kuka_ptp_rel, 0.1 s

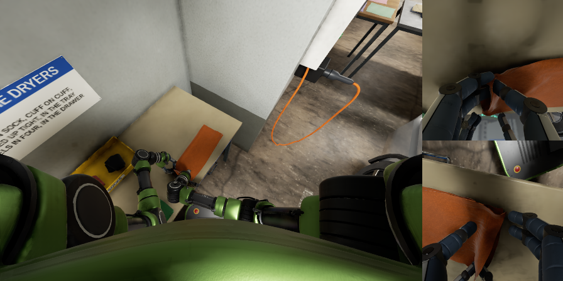R joints -73 5 75 -46 -80 -79, 293 149 858, 11 5 -99, -94 31 -9, 44, tips 0 -31 146, 12 30 146, -12 30 147. L joints 26 -8 86 49 -81 112, 369 238 851, -21 -32 -92, 76 -65 6, 0, tips 0 5 145, 12 -6 147, -12 -6 145. Torso joints 798. Base. Head 0 63. Camera 95 2 1784, 45 0 -89, 0 -100 0

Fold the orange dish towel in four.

R: PTP_REL {A1 -0.23, A2 0.01, A3 0.02, A4 -0.26, A5 -0.27, A6 0.16}
R: GRIP(44.4)
